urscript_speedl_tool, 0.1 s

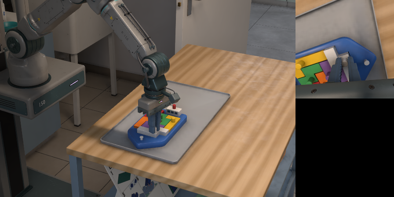R 24 833 1384, 0 100 0, -67 0 -74, 12. Base. Camera 885, 0 46 89, 100 0 0

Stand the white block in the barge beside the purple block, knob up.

speedl(in_tool([0.000, -0.001, 0.015, 0.00, 0.00, 0.00]), a=5)
rq_move(254)
set_base([0.000, 0.000, 0.00])
